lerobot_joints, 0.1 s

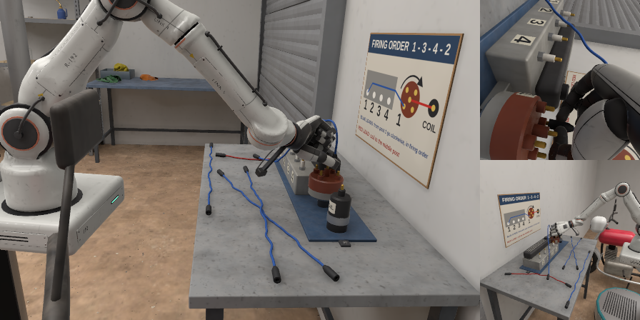R joints -11 32 105 -45 -48 -17, 780 264 134, 87 12 -48, -8 99 11, 0, tips 21 51 154, 27 79 157, 9 64 89, -14 61 79, -31 60 72. Torso joints 521. Base. Camera 582 -747 474, -7 94 -33, 99 9 4
{"j1.pos": -10.9, "j2.pos": 32.0, "j3.pos": 105.4, "j4.pos": -45.2, "j5.pos": -48.1, "j6.pos": -16.8, "grip.pos": 0, "thumb_x.pos": 21.4, "thumb_y.pos": 50.9, "thumb_z.pos": 154.1, "index_x.pos": 26.7, "index_y.pos": 79.4, "index_z.pos": 157.1, "middle_x.pos": 9.0, "middle_y.pos": 64.0, "middle_z.pos": 89.1, "ring_x.pos": -14.4, "ring_y.pos": 60.7, "ring_z.pos": 79.3, "little_x.pos": -31.4, "little_y.pos": 59.6, "little_z.pos": 71.8, "t1.pos": 521.2, "forward.pos": 0.0, "left.pos": 0.0, "turn_left.pos": 0.0}

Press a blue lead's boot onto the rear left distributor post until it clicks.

{"j1.pos": -10.6, "j2.pos": 33.1, "j3.pos": 105.3, "j4.pos": -44.3, "j5.pos": -49.2, "j6.pos": -16.9, "grip.pos": 0, "thumb_x.pos": 26.7, "thumb_y.pos": 70.7, "thumb_z.pos": 144.4, "index_x.pos": 30.0, "index_y.pos": 60.4, "index_z.pos": 146.2, "middle_x.pos": 9.0, "middle_y.pos": 64.0, "middle_z.pos": 89.1, "ring_x.pos": -14.9, "ring_y.pos": 60.4, "ring_z.pos": 79.7, "little_x.pos": -30.8, "little_y.pos": 59.6, "little_z.pos": 71.9, "t1.pos": 520.7, "forward.pos": 0.1, "left.pos": -0.1, "turn_left.pos": 0.0}
